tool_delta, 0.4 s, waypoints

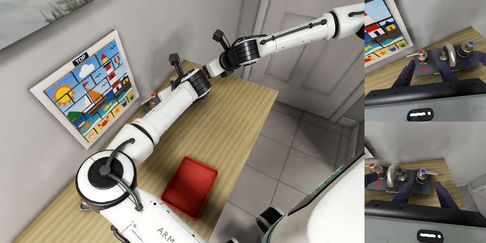R 47 528 628, -45 71 55, 78 0 63, 65. L -101 528 509, -44 71 55, 78 0 62, 65. Base. Camera 660, -5 81 59, 100 6 0

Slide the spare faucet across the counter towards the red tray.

R491489604502500497500 L486487599503500497500 B500500500
